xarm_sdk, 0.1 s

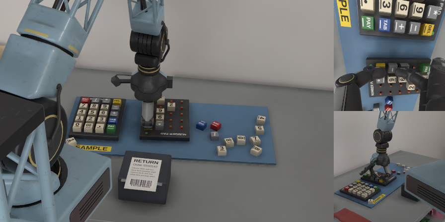R 651 31 43, 10 4 -99, 92 38 11, 21, tips 0 -21 153, 30 116 165, 0 23 159, -30 124 158. Camera -520 -524 998, 75 32 -58, 41 -91 3
arm.set_servo_cartesian([651.0, 31.3, 42.9, 173.8, -0.1, 112.6])
arm.set_gripper_position(116)
arm.move_thumb(0.0, -20.9, 153.2)
arm.move_index(30.3, 115.7, 164.6)
arm.move_middle(0.0, 23.3, 159.2)
arm.move_ring(-30.3, 123.8, 157.6)

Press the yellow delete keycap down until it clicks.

arm.set_servo_cartesian([650.4, 32.0, 54.8, 173.1, 0.0, 113.2])
arm.set_gripper_position(211)
arm.move_thumb(0.0, -35.9, 163.2)
arm.move_index(30.3, 120.9, 159.9)
arm.move_middle(0.0, 25.4, 161.1)
arm.move_ring(-30.3, 124.2, 157.1)
